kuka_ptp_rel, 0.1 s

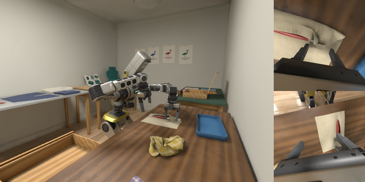R joints 139 75 -110 128 -56 89 -124, 305 -229 941, 6 29 -96, 1 96 29, 110. L joints 93 -5 -86 67 92 -92 -19, 452 -96 826, 0 -4 -100, 100 -1 0, 70. Torso joints 239. Base. Camera 669 -1086 1203, -45 88 -17, 89 46 0

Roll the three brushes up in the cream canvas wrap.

R: PTP_REL {A1 0.00, A2 0.05, A3 0.00, A4 0.01, A5 -0.01, A6 0.02, A7 -0.03}
R: GRIP(110.0)
L: PTP_REL {A1 -0.21, A2 -0.57, A3 -0.45, A4 -0.65, A5 -0.12, A6 -0.39, A7 -0.17}
